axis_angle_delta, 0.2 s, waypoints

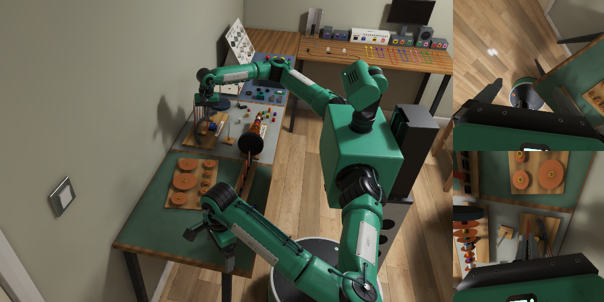R 658 -369 199, 0 1 -100, 98 20 0, 3. L 499 456 285, 0 0 -100, 55 -84 0, 110. Base. Camera 424 1045 1116, 8 -78 -62, -99 -10 1

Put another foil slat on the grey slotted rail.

right position: 2.8 -5.9 0.2; rotation: -0.08 -0.13 0.99 3.0; gripper: 0.0
left position: 0.0 0.0 0.0
base: 0.0 0.0 0.0
